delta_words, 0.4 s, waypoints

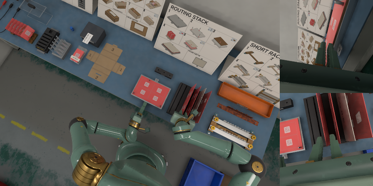R 239 964 84, 25 85 47, 89 -1 -45, 17. L 34 1063 149, 44 6 89, -3 100 -5, 6. Base. Camera 1101, 0 98 20, 100 0 0

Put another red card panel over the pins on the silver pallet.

R right 3 down 10 away 5 tipaway 0 L right 0 tipaway 0 open 2 B500500500
